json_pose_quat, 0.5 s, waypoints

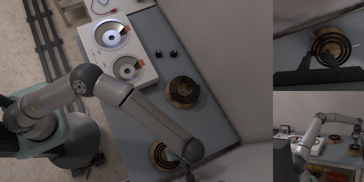R 544 -367 75, 0 0 -100, -97 23 0, 40. Base. Camera 391 -322 868, 13 31 -94, 91 -41 -1
{"arm": {"position": [0.544, -0.367, 0.075], "rotation": [0.000, 0.620, -0.784, 0.003], "gripper": 0.040}, "base": [0.000, 0.000, 0.000]}

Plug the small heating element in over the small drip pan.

{"arm": {"position": [0.539, -0.271, 0.114], "rotation": [0.002, 0.623, -0.782, 0.000], "gripper": 0.001}}
